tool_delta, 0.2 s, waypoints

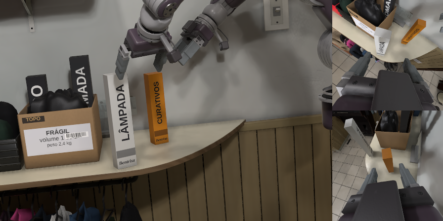R 13 205 1641, -70 64 -32, -42 0 91, 64. L -82 183 1338, -31 73 61, 87 -3 49, 94. Camera 449, -2 21 98, 100 9 0

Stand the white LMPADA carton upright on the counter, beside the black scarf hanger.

R500500500 L516483507499511505500
